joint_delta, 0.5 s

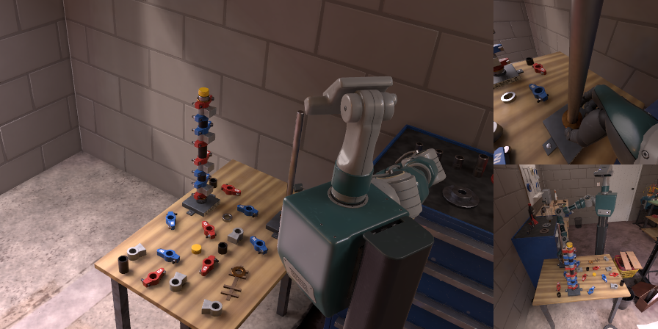R joints 56 61 -101 90 -2 -30 142, 564 -292 53, 31 42 -86, 81 -58 1, 24, tips 15 19 124, 15 71 125, 6 45 62, -10 43 55, -22 42 51. Torso joints 748. Base. Camera -543 656 1248, 68 -47 -57, -53 -85 6

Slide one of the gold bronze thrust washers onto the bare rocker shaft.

R491494506494492499506486t500500500i500500501m500500500r500500500l500500500 B500500500
